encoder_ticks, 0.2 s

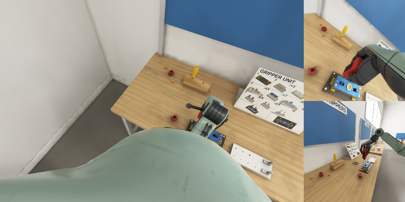R joints 27 0 126 5 -88 -7, 505 -174 224, 1 -1 -100, 95 -32 1, 35, tips 18 26 148, 30 81 150, 8 81 149, -13 51 67. Torso joints 828. Base. Camera 93 17 942, 49 12 -86, 24 -97 0
2353,2046,3476,2102,1048,1971,35,18,26,148,30,81,150,8,81,149,-13,51,67,828,0,0,2048

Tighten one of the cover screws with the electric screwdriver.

2353,2040,3465,2102,1060,1970,20,23,65,136,28,60,143,7,64,143,-13,51,68,827,0,0,2048
